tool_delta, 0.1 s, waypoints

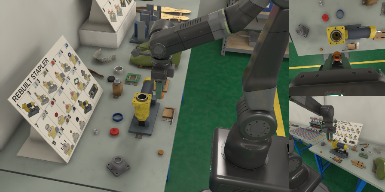R 58 684 882, 0 100 0, 21 0 98, 28. Base. Camera 1673, 0 62 78, 100 -1 0

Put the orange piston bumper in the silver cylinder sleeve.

R545503498500499499498 B500500500
